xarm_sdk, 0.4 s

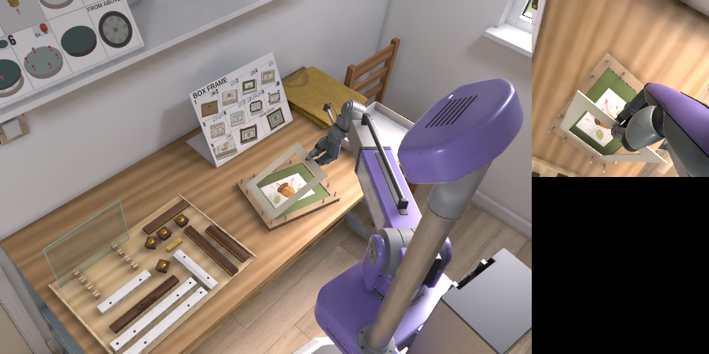R 610 -194 135, 11 90 -43, 2 -43 -90, 0, tips 14 41 122, 20 52 120, 3 52 121, -13 52 119, -27 50 106. Base. Camera -267 744 1390, 52 -44 -73, -59 -80 6
arm.set_servo_cartesian([610.2, -193.7, 134.7, -115.5, -3.7, -5.5])
arm.set_gripper_position(0)
arm.move_thumb(14.2, 41.4, 121.7)
arm.move_index(20.1, 52.2, 120.3)
arm.move_middle(3.0, 52.2, 121.4)
arm.move_ring(-12.9, 51.6, 118.8)
arm.move_little(-26.8, 50.2, 105.9)
base.move(0.0, 0.0, 0.0)

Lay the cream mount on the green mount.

arm.set_servo_cartesian([609.7, -199.3, 120.9, -121.6, -2.9, -5.4])
arm.move_thumb(14.2, 40.4, 121.7)
arm.move_index(20.2, 52.4, 120.3)
arm.move_middle(3.0, 53.2, 121.4)
arm.move_ring(-12.9, 52.5, 118.8)
arm.move_little(-26.8, 50.1, 105.9)
base.move(0.1, 0.2, 0.0)
